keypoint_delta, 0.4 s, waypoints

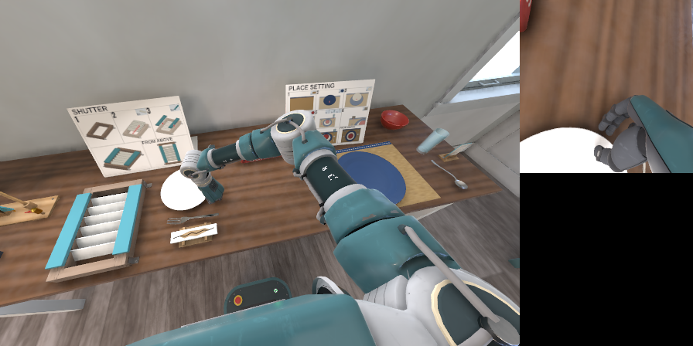R -214 643 351, -52 84 18, 80 54 -25, 22, tips 15 28 125, 23 65 125, 7 66 125, -10 40 66, -22 39 59. Base. Camera 669, 0 82 58, 100 0 0

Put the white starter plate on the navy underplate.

R501507499502501499495497502t500501499i500500500m500499499r500500499l500500500 B500499500
